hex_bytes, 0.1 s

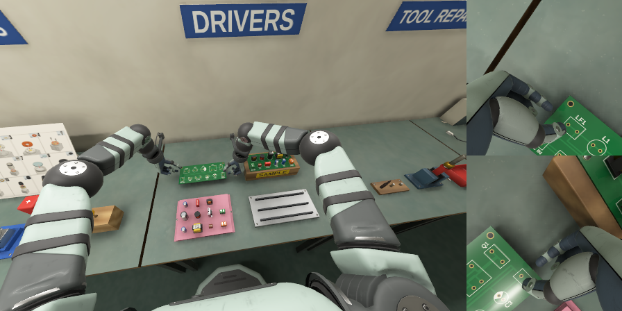R -26 604 424, -75 65 -11, 64 76 9, 11, tips 13 23 104, 13 55 105, 5 37 63, -9 34 56. L -264 600 435, 76 64 11, 63 -77 8, 10, tips 13 -23 105, 13 -55 105, 5 -37 63, -9 -34 56. Base. Camera 651, 0 76 66, 100 0 0

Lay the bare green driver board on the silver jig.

800807841800800800DDA8008008008008008008008008008008008007FB7F184880080A7F6DE4800800800800800800800800800800800800800800800
